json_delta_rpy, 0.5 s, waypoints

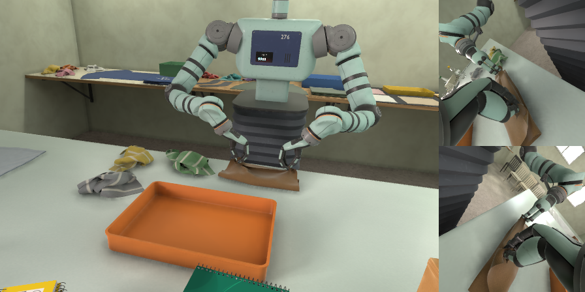R 373 -71 58, 0 2 -100, 0 100 2, 0, tips 14 39 102, 19 47 105, 4 44 104. L 372 104 56, -1 0 -100, 0 100 0, 0, tips 12 -38 102, 17 -47 105, 2 -45 104. Base. Camera 1283 77 470, -90 -22 -37, -25 97 3

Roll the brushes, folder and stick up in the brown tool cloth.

{"right": {"thumb": {"thumb_x": 3.0, "thumb_y": 25.5, "thumb_z": -15.1}, "index": {"index_x": -2.8, "index_y": -21.0, "index_z": -11.6}, "middle": {"middle_x": 0.1, "middle_y": -8.2, "middle_z": -4.3}}, "left": {"thumb": {"thumb_x": 5.1, "thumb_y": -24.1, "thumb_z": -14.1}, "index": {"index_x": -0.8, "index_y": 20.5, "index_z": -10.4}, "middle": {"middle_x": 1.3, "middle_y": 7.5, "middle_z": -4.1}}, "base": {"forward": 0.1, "left": 0.1, "turn_left": 0.0}}
